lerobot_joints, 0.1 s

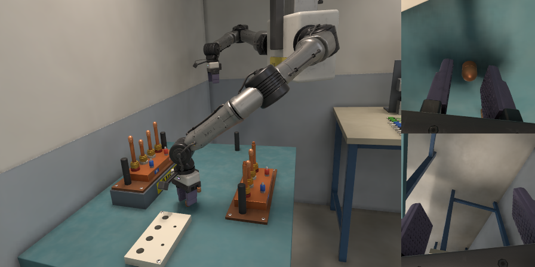R joints 5 102 -13 138 -87 76 -135, 308 -399 323, 0 0 -100, 0 -100 0, 94. L joints 72 36 -113 56 97 -54 -129, 601 366 29, 0 0 -100, 50 -87 0, 35. Torso joints 500. Base. Camera 675 1197 519, -16 -94 -30, -98 19 -8
{"right_j1.pos": 5.1, "right_j2.pos": 102.2, "right_j3.pos": -12.6, "right_j4.pos": 137.6, "right_j5.pos": -87.1, "right_j6.pos": 76.1, "right_j7.pos": -134.6, "right_grip.pos": 100, "left_j1.pos": 72.4, "left_j2.pos": 36.1, "left_j3.pos": -113.1, "left_j4.pos": 56.3, "left_j5.pos": 96.6, "left_j6.pos": -54.4, "left_j7.pos": -129.1, "left_grip.pos": 37, "t1.pos": 499.6, "forward.pos": 0.0, "left.pos": 0.0, "turn_left.pos": 0.0}

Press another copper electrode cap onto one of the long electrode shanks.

{"right_j1.pos": 5.0, "right_j2.pos": 102.2, "right_j3.pos": -12.6, "right_j4.pos": 137.6, "right_j5.pos": -87.1, "right_j6.pos": 76.1, "right_j7.pos": -134.6, "right_grip.pos": 100, "left_j1.pos": 70.5, "left_j2.pos": 34.8, "left_j3.pos": -112.4, "left_j4.pos": 53.4, "left_j5.pos": 96.9, "left_j6.pos": -53.6, "left_j7.pos": -130.1, "left_grip.pos": 0, "t1.pos": 499.7, "forward.pos": 0.1, "left.pos": -0.1, "turn_left.pos": 0.0}
